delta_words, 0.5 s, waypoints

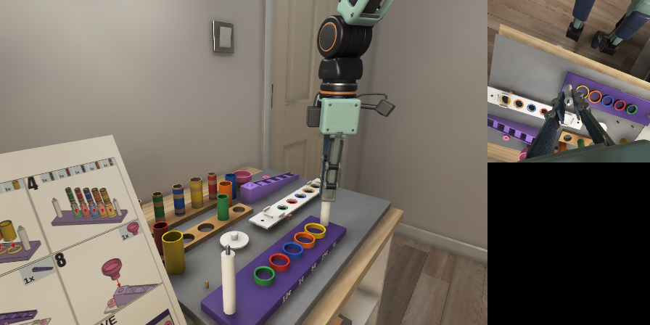R 168 228 509, -1 100 0, -11 0 -99, 17. Base. Camera 345, 0 32 95, 100 1 0

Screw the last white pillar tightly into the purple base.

R left 2 down 2 near 2 tipnear 1 cw 67 close 6 B499500500
